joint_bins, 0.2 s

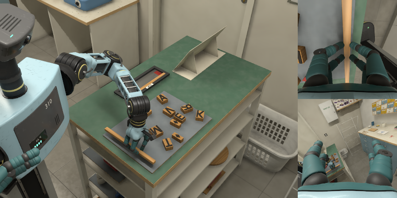R joints 27 53 42 128 -70 82 -70, 368 -275 550, 66 75 -10, 68 -65 -34, 112, tips 19 -66 131, 19 66 131, -19 66 131, -19 -66 131. L joints -5 64 -17 135 -118 91 -64, 305 248 53, -4 -12 -99, -34 -93 12, 10, tips 18 12 130, 19 -14 130, -19 -14 130, -19 13 130. Torso joints 781. Base. Camera 659 -486 1032, -28 70 -66, 93 37 0

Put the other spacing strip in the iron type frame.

128 128 128 128 128 128 128 255 128 128 128 128 128 128 128 128 128 128 128 128 68 144 192 133 142 115 132 0 128 128 128 128 128 128 128 128 128 128 128 128 128 128 128 128
